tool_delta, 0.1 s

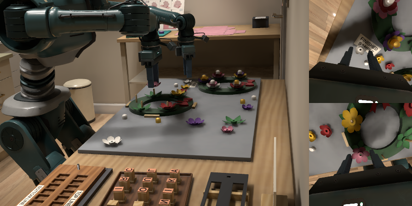R -30 375 1486, 0 100 0, -28 0 -96, 54. L 109 399 1689, 0 100 0, 13 0 -99, 44. Base. Camera 453, -2 29 96, 100 7 0

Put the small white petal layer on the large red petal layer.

R499499503500500498499 L500500500 B500500500
